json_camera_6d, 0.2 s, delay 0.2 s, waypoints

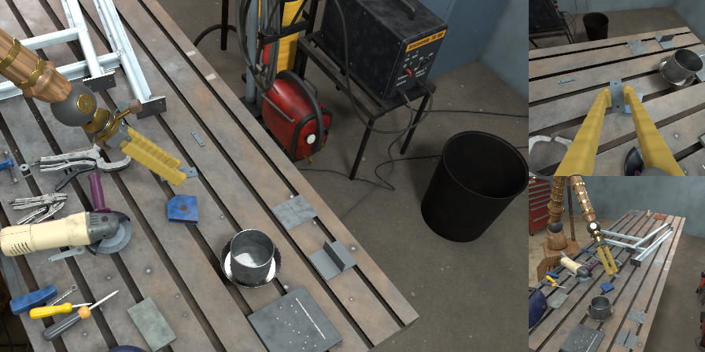R -229 -14 1427, 56 44 71, 35 64 -68, 33. Camera 1247, 9 -61 -79
{"arm": {"position": [-0.229, -0.014, 1.427], "rotation": [0.750, -0.629, -0.204, 0.354, 0.643, -0.679], "gripper": 0.033}}

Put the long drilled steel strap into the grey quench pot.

{"arm": {"position": [-0.187, 0.006, 1.387], "rotation": [0.865, -0.466, -0.184, 0.158, 0.601, -0.784], "gripper": 0.000}}
